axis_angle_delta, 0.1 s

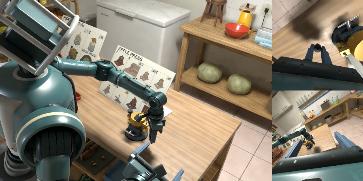R 328 -343 357, 81 56 -18, 50 -82 -28, 110. L 501 8 73, 0 0 -100, 24 97 -1, 24. Base. Camera 3 -795 949, 37 75 -55, 92 -39 8

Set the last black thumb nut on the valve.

right position: 0.0 0.0 0.0
left position: 0.0 1.3 2.4; rotation: 0.01 0.00 1.00 26.8; gripper: 0.0
base: 0.0 0.0 0.0
